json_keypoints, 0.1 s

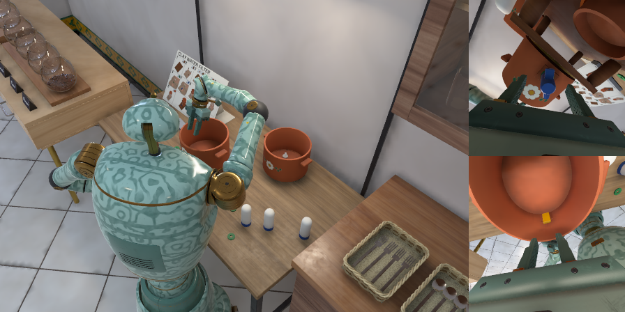R 475 39 305, -28 20 -94, -57 -82 0, 36. L 385 100 145, 83 -56 0, 50 73 -46, 78. Base. Camera -667 -493 1429, 66 20 -72, 28 -96 -1
{"right": {"points": [508.6, 15.3, 417.6, 490.4, 61.9, 305.1, 458.8, 16.1, 305.0]}, "left": {"points": [285.5, 167.3, 145.0, 409.2, 135.6, 122.9, 360.0, 63.7, 168.0]}, "base": [0.0, 0.0, 0.000]}

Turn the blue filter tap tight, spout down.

{"right": {"points": [508.7, 15.1, 417.6, 490.5, 61.9, 305.1, 458.8, 16.2, 305.0]}, "left": {"points": [286.0, 167.4, 145.8, 399.7, 121.1, 132.8, 370.4, 78.4, 159.2]}, "base": [0.2, 0.0, 0.000]}
